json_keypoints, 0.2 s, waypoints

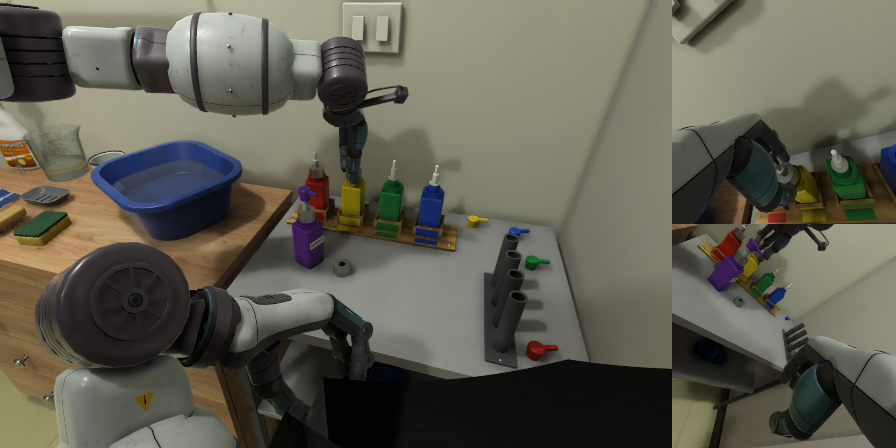R 377 -18 911, 0 -39 -92, 95 -29 13, 50, tips 22 23 154, 30 93 155, 6 93 154. L 847 158 940, 0 -3 -100, -89 -46 1, 34, tips 21 -31 153, 30 -85 155, 6 -85 154. Base. Camera 163 -145 1306, 74 37 -57, 44 -90 -2
{"right": {"points": [377.0, 28.1, 1022.0, 344.3, -8.3, 907.0, 410.4, -28.6, 915.8], "thumb": [21.5, 23.1, 153.6], "index": [29.7, 93.0, 154.6], "middle": [5.9, 93.3, 154.2]}, "left": {"points": [847.7, 160.9, 1059.7, 823.4, 145.4, 940.1, 871.4, 170.3, 939.3], "thumb": [21.1, -30.7, 153.2], "index": [30.1, -85.2, 154.5], "middle": [5.7, -85.2, 154.1]}, "base": [0.0, 0.0, 0.000]}

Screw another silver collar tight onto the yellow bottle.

{"right": {"points": [377.2, 27.8, 1021.3, 344.2, -8.6, 906.3, 410.5, -29.0, 915.0], "thumb": [21.6, 23.1, 153.7], "index": [29.7, 92.5, 154.7], "middle": [5.9, 93.5, 154.3]}, "left": {"points": [848.7, 159.2, 1058.7, 833.2, 135.7, 939.0, 863.6, 180.6, 938.5], "thumb": [21.4, -30.3, 153.2], "index": [30.1, -85.1, 154.6], "middle": [5.8, -85.2, 154.0]}, "base": [0.0, -0.1, 0.000]}
